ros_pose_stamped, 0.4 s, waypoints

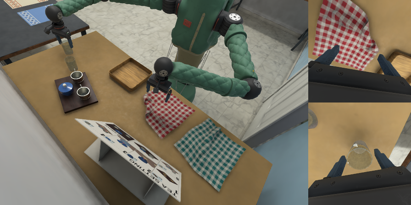R 767 -688 876, 0 0 -100, 18 -98 0, 80. L 813 87 932, 0 0 -100, 0 -100 0, 110. Base. Camera 1325 276 1618, -54 -21 -81, -51 85 12
right_pose: {position: {x: 0.7667, y: -0.6882, z: 0.8760}, orientation: {x: -0.996, y: -0.089, z: 0.001, w: 0.002}}
right_gripper: {position: 0.0803}
left_pose: {position: {x: 0.8130, y: 0.0869, z: 0.9323}, orientation: {x: -1.000, y: 0.000, z: 0.001, w: 0.001}}
left_gripper: {position: 0.1100}
base: {forward: 0.0000, left: 0.0000, turn_left: 0.000}

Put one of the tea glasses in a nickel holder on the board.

right_pose: {position: {x: 0.7670, y: -0.6884, z: 0.8758}, orientation: {x: -0.996, y: -0.089, z: -0.001, w: -0.001}}
right_gripper: {position: 0.0543}
left_pose: {position: {x: 0.8130, y: 0.0869, z: 0.9322}, orientation: {x: -1.000, y: 0.000, z: 0.001, w: 0.001}}
